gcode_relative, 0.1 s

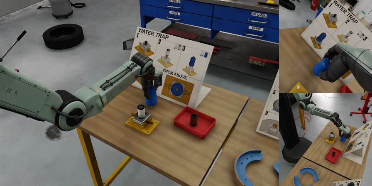R 755 84 82, 0 0 -100, 93 37 0, 46, tips 20 24 148, 30 89 150, 8 90 150, -13 48 73. Camera 76 -555 824, 54 57 -62, 68 -73 -7

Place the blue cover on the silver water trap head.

G91 G1 X-0.5 Y-1.0 Z13.6 A-0.1 B0.1 C4.2 S31.7
